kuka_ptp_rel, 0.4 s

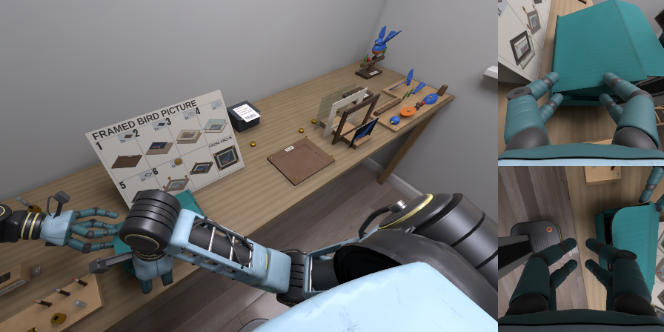R joints 13 -5 -43 120 11 -115 57, 347 45 161, 15 26 -95, 98 -14 11, 12, tips 19 -14 132, 19 14 131, -19 14 131, -19 -14 131. L joints 61 22 -66 34 120 -89 9, 531 113 114, -29 -79 -55, -92 7 38, 60, tips 19 38 131, 19 -38 131, -19 -37 131, -19 38 131. Torso joints 761. Base. Head -34 49. Camera 114 -43 658, 54 -37 -75, -56 -83 0

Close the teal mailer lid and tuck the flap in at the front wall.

R: PTP_REL {A1 2.44, A2 3.20, A3 -0.75, A4 -2.27, A5 3.42, A6 4.03, A7 1.41}
L: PTP_REL {A1 0.07, A2 -0.28, A3 -0.02, A4 -0.58, A5 -0.02, A6 -0.12, A7 -0.27}
L: GRIP(61.7)
L: SET_middle({middle_x 0.0, middle_y -1.0, middle_z 0.0})
